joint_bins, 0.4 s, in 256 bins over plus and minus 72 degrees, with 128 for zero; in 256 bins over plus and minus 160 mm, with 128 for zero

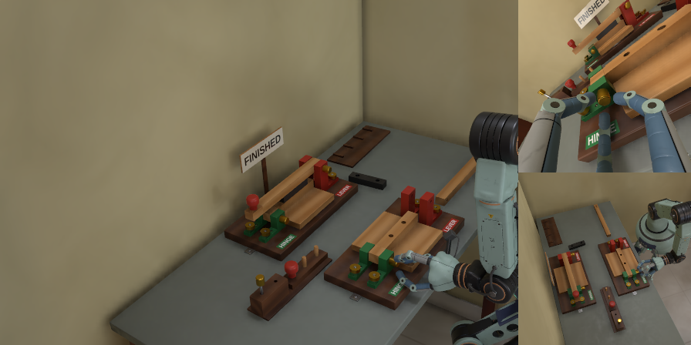R joints -52 36 138 -93 85 -22, 344 115 68, 79 -56 -24, -41 -19 -89, 31, tips 0 -23 147, 20 12 146, -20 11 147. Torso joints 181. Base. Camera 517 1391 1150, 11 -85 -52, -99 -7 -9

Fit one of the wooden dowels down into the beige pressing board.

122 121 129 135 128 122 56 128 128 128 128 128 128 128 128 128 128 128 128 128
